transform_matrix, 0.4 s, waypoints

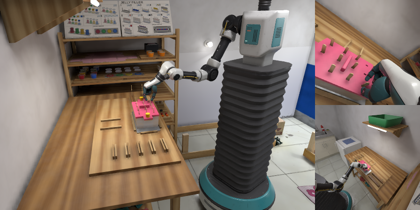R 565 -337 127, 11 -2 -99, 85 -52 10, 8, tips 15 30 124, 15 64 126, 6 42 72, -10 40 65, -21 39 59. Base. Camera 1268 723 630, -54 -74 -39, -81 59 -2
matrix: 0.515 0.851 0.107 0.565 0.856 -0.516 -0.017 -0.337 0.040 0.100 -0.994 0.127; gripper: 0.008; thumb: 0.015 0.030 0.124; index: 0.015 0.064 0.126; middle: 0.006 0.042 0.072; ring: -0.010 0.040 0.065; little: -0.021 0.039 0.059
base: 0.000 0.000 0.000

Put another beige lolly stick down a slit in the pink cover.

matrix: 0.515 0.851 0.107 0.571 0.856 -0.516 -0.018 -0.340 0.040 0.100 -0.994 0.132; gripper: 0.007; thumb: 0.015 0.031 0.124; middle: 0.006 0.043 0.074; little: -0.021 0.039 0.060
